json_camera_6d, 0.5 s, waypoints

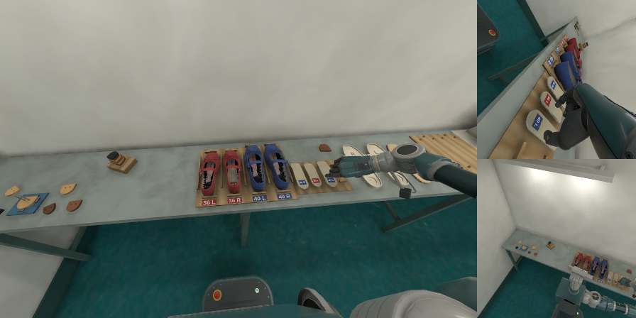R 399 67 653, -6 26 96, -100 4 -7, 33, tips 15 14 124, 15 80 126, 6 44 74, -10 40 66, -22 39 59. Base. Head -5 50. Camera 618, 0 -64 -77
{"arm": {"position": [0.399, 0.067, 0.653], "rotation": [0.052, 0.965, -0.256, -0.997, 0.035, -0.070], "gripper": 0.033, "thumb": [0.015, 0.014, 0.124], "index": [0.015, 0.080, 0.126], "middle": [0.006, 0.044, 0.074], "ring": [-0.010, 0.040, 0.066], "little": [-0.022, 0.039, 0.059]}, "base": [0.000, 0.000, 0.000], "head": [-0.087, 0.873]}

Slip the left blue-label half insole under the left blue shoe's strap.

{"arm": {"position": [0.403, 0.097, 0.690], "rotation": [0.039, 0.964, -0.264, -0.998, 0.023, -0.062], "gripper": 0.032, "thumb": [0.015, 0.014, 0.124], "index": [0.016, 0.079, 0.125], "middle": [0.006, 0.044, 0.074], "ring": [-0.010, 0.040, 0.066], "little": [-0.022, 0.039, 0.059]}, "base": [0.000, 0.000, 0.000], "head": [-0.089, 0.874]}
